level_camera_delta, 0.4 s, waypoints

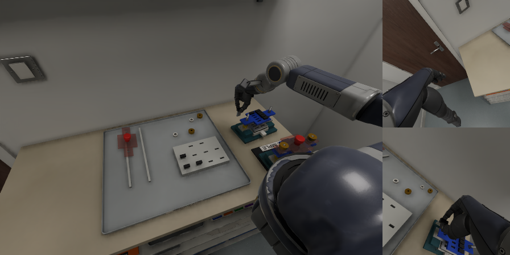R 194 428 555, -1 100 0, -39 -1 92, 0, tips 15 35 124, 16 56 126, 6 45 63, -10 42 56, -22 41 51. L -562 260 -60, 0 100 0, 56 0 -83, 96, tips 15 12 123, 21 -106 124, 4 -106 125, -13 -107 122, -28 -104 102. Base. Head -34 44. Camera 606, 0 70 72, 100 0 0

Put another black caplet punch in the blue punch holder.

R575506548500497499499t501511497i502490496m500500500r500500500l500500500 L500500500 B500500500
